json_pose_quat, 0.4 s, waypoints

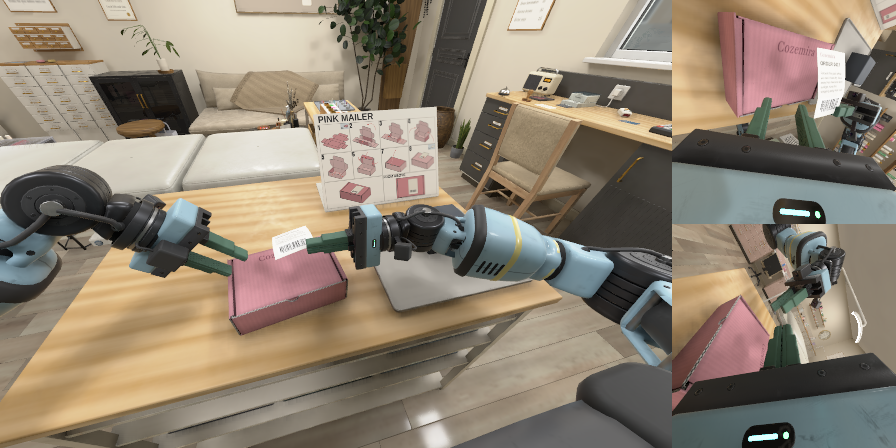R 494 -48 164, 4 100 -2, 19 2 98, 0. L 502 94 152, 5 -63 -77, 6 -77 63, 34. Base. Head -14 41. Camera 211 -20 456, 74 -18 -65, -24 -97 0
{"right": {"position": [0.494, -0.048, 0.164], "rotation": [0.051, -0.085, -0.711, -0.697], "gripper": 0.000}, "left": {"position": [0.502, 0.094, 0.152], "rotation": [0.336, 0.941, 0.039, 0.015], "gripper": 0.034}, "base": [0.000, 0.000, 0.000], "head": [-0.244, 0.708]}

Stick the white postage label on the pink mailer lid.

{"right": {"position": [0.494, -0.043, 0.164], "rotation": [0.049, -0.085, -0.711, -0.696]}, "left": {"position": [0.501, 0.094, 0.152]}, "head": [-0.242, 0.707]}
